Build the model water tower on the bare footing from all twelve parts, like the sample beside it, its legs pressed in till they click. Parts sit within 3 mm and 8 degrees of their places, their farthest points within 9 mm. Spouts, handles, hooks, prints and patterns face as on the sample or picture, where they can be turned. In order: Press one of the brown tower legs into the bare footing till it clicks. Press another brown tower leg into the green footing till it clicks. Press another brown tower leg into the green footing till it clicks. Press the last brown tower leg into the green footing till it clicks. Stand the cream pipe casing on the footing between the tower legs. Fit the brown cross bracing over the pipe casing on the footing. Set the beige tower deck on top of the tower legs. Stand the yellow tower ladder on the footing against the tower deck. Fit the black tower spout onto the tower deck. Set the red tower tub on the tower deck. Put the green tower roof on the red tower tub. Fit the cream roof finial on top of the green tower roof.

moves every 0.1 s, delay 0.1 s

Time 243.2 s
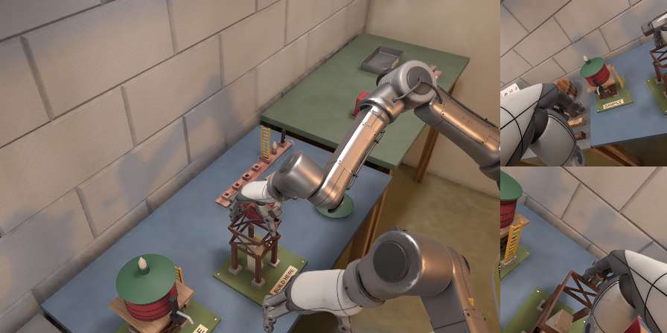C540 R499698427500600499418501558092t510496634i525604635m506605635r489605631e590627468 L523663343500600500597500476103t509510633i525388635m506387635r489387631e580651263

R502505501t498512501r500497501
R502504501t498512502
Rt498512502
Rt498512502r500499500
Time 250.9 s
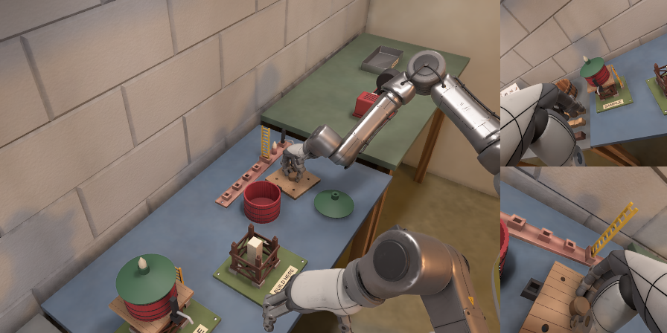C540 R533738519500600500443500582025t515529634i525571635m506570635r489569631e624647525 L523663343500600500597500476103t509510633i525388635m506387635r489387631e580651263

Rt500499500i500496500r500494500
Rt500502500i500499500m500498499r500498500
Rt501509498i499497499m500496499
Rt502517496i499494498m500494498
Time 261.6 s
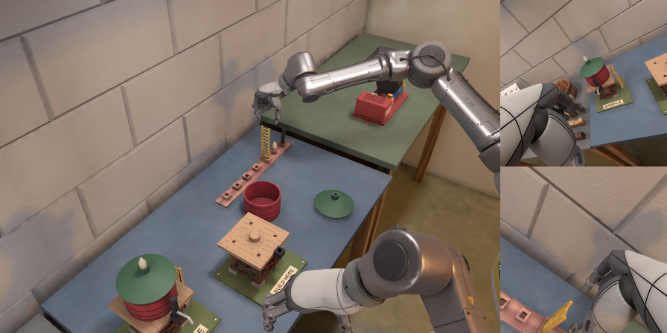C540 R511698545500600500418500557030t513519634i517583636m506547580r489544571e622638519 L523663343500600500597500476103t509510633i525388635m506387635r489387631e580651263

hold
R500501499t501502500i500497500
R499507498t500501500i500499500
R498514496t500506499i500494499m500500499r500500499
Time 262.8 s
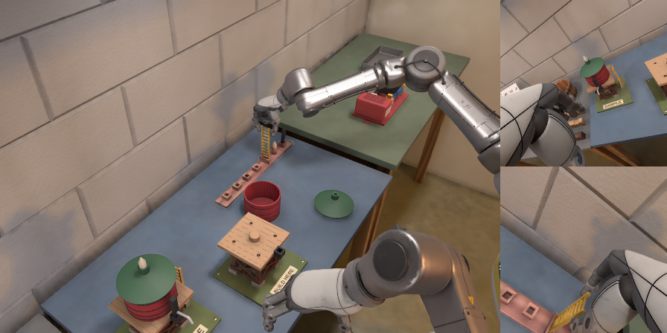C540 R510709543500600500418500557019t515526634i517575635m507547580r489544571e620641519 L523663343500600500597500476103t509510633i525388635m506387635r489387631e580651263

Rt501505500i500496500
Rt501505500i500496500
Rt500501500i500499500
Rt500506498i500493498m500500499r500500499
Rt501511497i502488497m500500496r500500497
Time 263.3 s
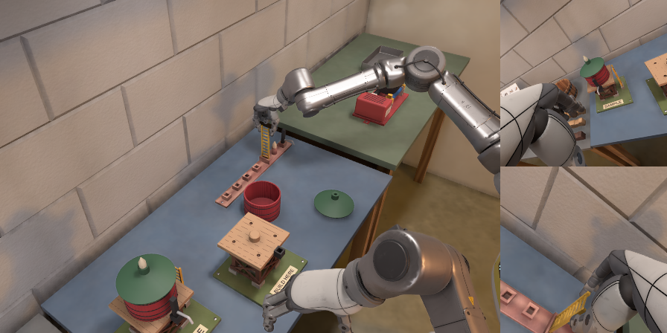C540 R510709543500600500418500557015t515529635i517573636m507547580r489544571e620641520 L523663343500600500597500476103t509510633i525388635m506387635r489387631e580651263

Rt501514496i502486496
R501500498t501514496i502486496m500500496r500500497
Rt501514496m500500497r500500497
Rt501513497m500500497r500500497
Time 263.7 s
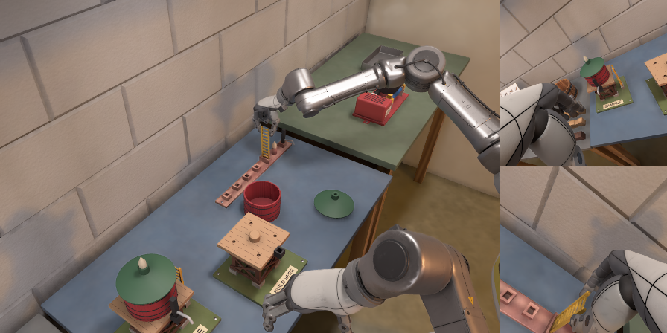C540 R510709543500600500418500557013t515530634i517571635m507547575r489544568e620641520 L523663343500600500597500476103t509510633i525388635m506387635r489387631e580651263

Rt501513497m500500497r500500497
Rt501514497m500500497r500501497
Rt501514497m500500497r500501497
R501491499t501514497m500500497r500501497
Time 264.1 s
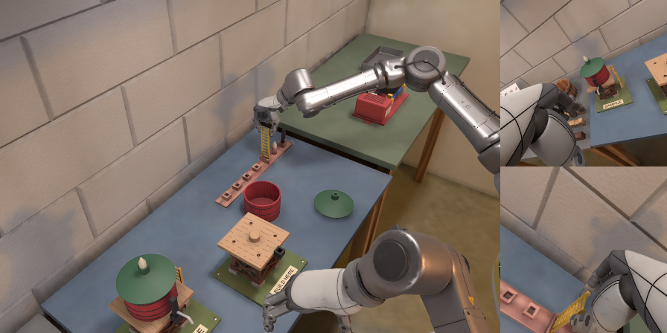C540 R510709543500600500418500557013t515530634i517571635m507547572r489544564e620641520 L523663343500600500597500476103t509510633i525388635m506387635r489387631e580651263

R501480499t501514496m500501497r500501497
R501469491t501514496
R501464479t501514496r500501499e500483491
R502468465t501514496m500501499e500481489
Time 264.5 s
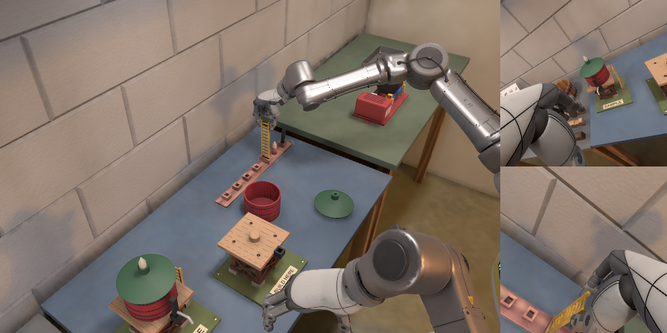C540 R510701541500600500418500557013t515530634i517571635m507548568r489546561e621639519 L523663343500600500597500476103t509510633i525388635m506387635r489387631e580651263

R502477454t501514496e499483489
R502485448t501514496e497485489
R501487447499500500500t501514497e495486488
R502488447t501514497e494486486
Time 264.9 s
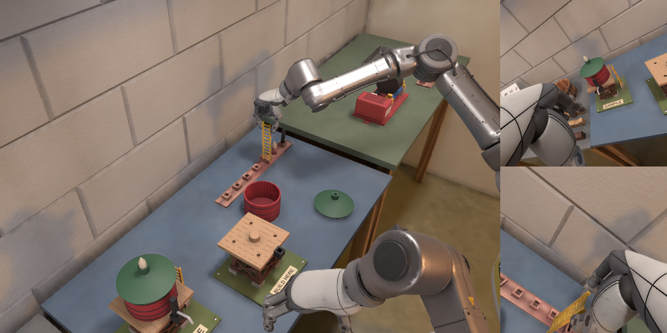C540 R511692522500600500418500557014t515530634i517571635m507549568r489546560e622631515 L523663343500600500597500476103t509510633i525388635m506387635r489387631e580651263

R502489447t501514497e492487485
R502491446t501514496e490488484
R502494446t501514496e488489482
R502497446499500500500t501514496e487490481
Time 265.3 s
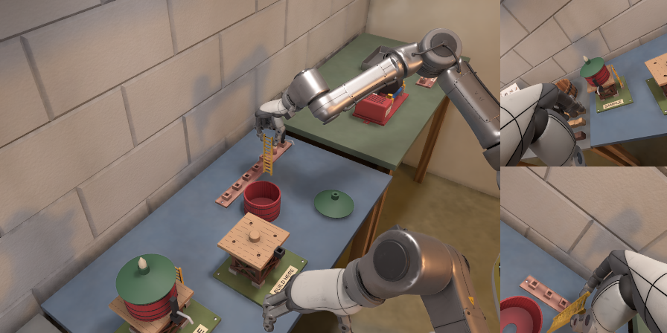C540 R511688499499600499418500557014t515530634i517571635m507549568r489546560e620625509 L523663343500600500597500476103t509510633i525388635m506387635r489387631e580650263

R502499446t501514496e486491480
R502498446t501514496e485491478
R502499447t501514496e484492476
R502499447t501514496e483493475
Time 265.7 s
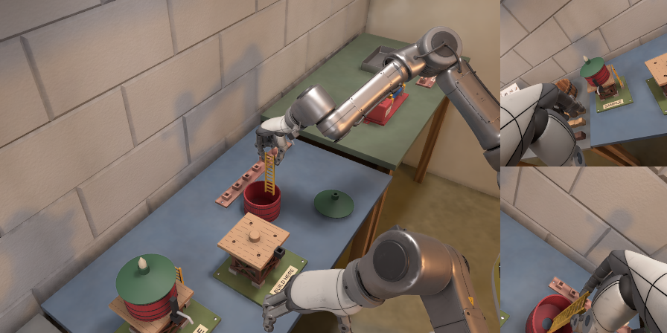C540 R512688477499600499418500558014t515530634i517571635m507549568r489546560e615620501 L523663343500600500597500476103t509510633i525388635m506387635r489387631e580651263

R502500446499499500500t501514497e483493474
R502500447t501514497e483494472
R502500448t501514497e483495471
R502504460t501514496e485499477
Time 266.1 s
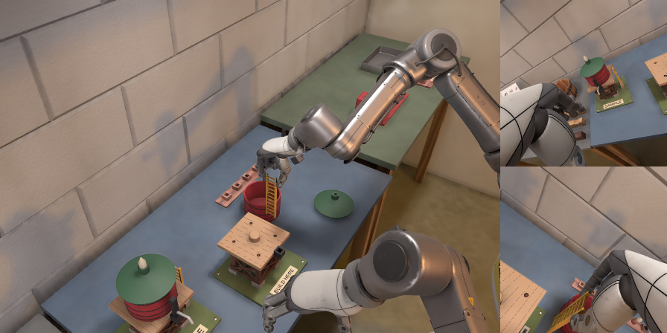C540 R512688454499600498418500557014t515530634i517571635m507549568r489546560e609617490 L523663343500600500597500476103t509510633i525388635m506387635r489387631e580651263

R502511476499500500500t501514496e488503486
R502511490t501514496
R501505498t500514496
Rt500514496
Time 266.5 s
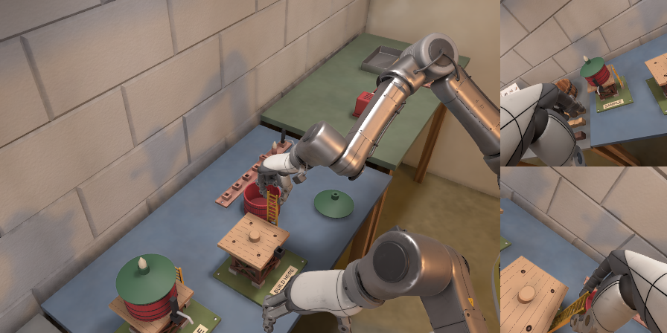C540 R512692445499600498418501557014t515530634i517571635m507549568r489546560e605616483 L523663343500600500597500476103t509510633i525388635m506387635r489387631e580651263

Rt500514496
Rt500514496
Rt500514496
Rt500514496
R501499502t500514497
Rt500514497
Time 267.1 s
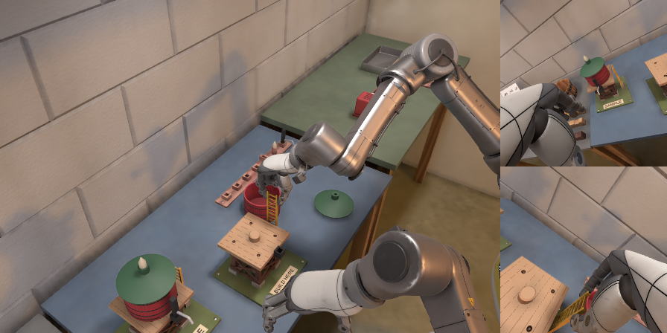C540 R512692445499600498418501557014t515530634i517571635m507549568r489546560e604617483 L523663343500600500597500476103t509510633i525388635m506387635r489387631e580651263

Rt500514497
Rt500514496
Rt500514496
R502501502t500514496
R502508503500501501500t500514496
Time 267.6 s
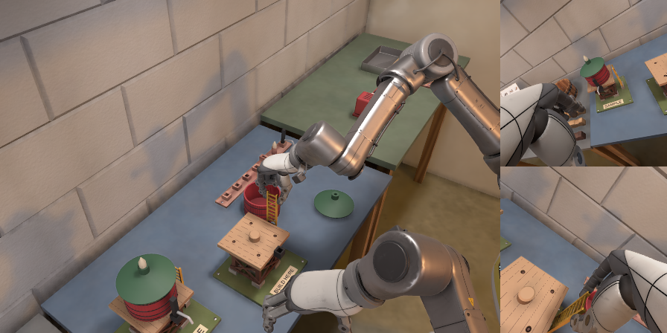C540 R512692445499600498418501557014t515530634i517571635m507549568r489546560e605617484 L523663343500600500597500476103t509510633i525388635m506387635r489387631e580651263

R502516503t500514496
R502523502500501501500t500514496
R502525501t500514496
R502520500t500514496
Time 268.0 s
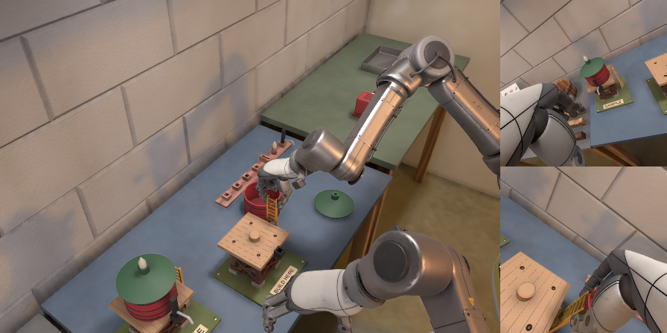C540 R512698446498600498418500558014t515530634i517571635m507549568r489546560e603619485 L523663343500600500597500476103t509510633i525388635m506387635r489387631e580651263

R501512500t500514496
R501507501t500514496
R501505501t500514497
R502506501t500514497e496502497
